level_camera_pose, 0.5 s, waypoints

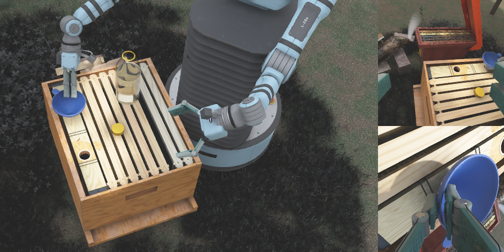R -246 1436 1117, 0 85 -53, -2 -53 -85, 9. L 97 1182 797, -86 51 -4, -17 -20 96, 120. Camera 1909, 10 82 57, 99 -12 0
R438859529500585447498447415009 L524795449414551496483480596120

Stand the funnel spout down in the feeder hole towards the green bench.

R438860529500585447498447415022 L524796449414551496484480597120
